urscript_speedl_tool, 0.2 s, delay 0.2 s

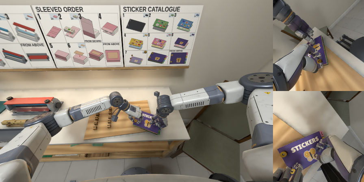R 108 573 270, -56 82 -10, 81 57 15, 13, tips 15 33 124, 24 61 125, 6 61 125, -10 40 66, -21 39 59. L -5 578 288, 3 100 -1, -99 3 15, 11, tips 17 -33 124, 24 -58 125, 6 -60 125, -9 -40 58, -21 -40 53. Base. Head -3 45. Camera 623, 0 71 70, 100 0 0

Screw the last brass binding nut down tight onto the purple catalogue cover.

speedl(in_tool([0.000, 0.000, 0.000, 0.00, 0.00, 0.00]), a=5) # right
rq_move(201) # right
set_thumb([0.000, 0.000, 0.000]) # right
set_index([0.000, 0.000, 0.000]) # right
set_middle([0.000, 0.000, 0.000]) # right
set_ring([0.000, 0.000, 0.000]) # right
set_little([0.000, 0.000, 0.000]) # right
speedl(in_tool([-0.002, -0.002, 0.000, -0.03, 0.06, 2.03]), a=5) # left
rq_move(255) # left
set_thumb([-0.005, 0.006, 0.005]) # left
set_index([0.000, -0.006, 0.001]) # left
set_middle([0.003, -0.005, 0.005]) # left
set_ring([-0.005, -0.003, -0.003]) # left
set_little([0.000, 0.000, 0.000]) # left
set_base([0.000, 0.000, 0.00])
set_head([0.00, 0.00])
